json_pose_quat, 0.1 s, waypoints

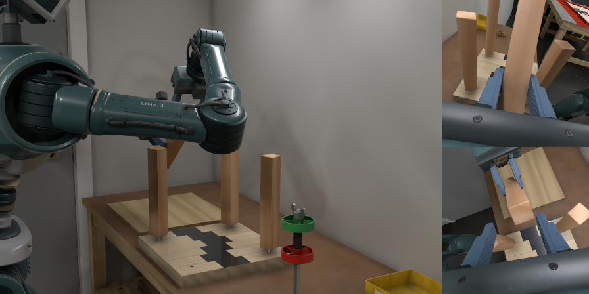R 435 31 354, 3 65 -76, 99 -11 -4, 58. L 439 154 243, 5 -95 -29, -100 -6 3, 34. Base. Camera -153 -1319 549, 44 88 -20, 89 -45 0
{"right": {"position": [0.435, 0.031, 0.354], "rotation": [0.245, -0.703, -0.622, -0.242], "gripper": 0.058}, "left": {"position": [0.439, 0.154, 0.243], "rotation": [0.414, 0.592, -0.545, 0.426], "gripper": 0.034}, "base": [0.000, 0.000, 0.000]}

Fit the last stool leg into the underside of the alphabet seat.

{"right": {"position": [0.442, 0.030, 0.355], "rotation": [0.268, -0.656, -0.653, -0.267]}, "left": {"position": [0.437, 0.152, 0.246], "rotation": [0.424, 0.571, -0.557, 0.428], "gripper": 0.000}}
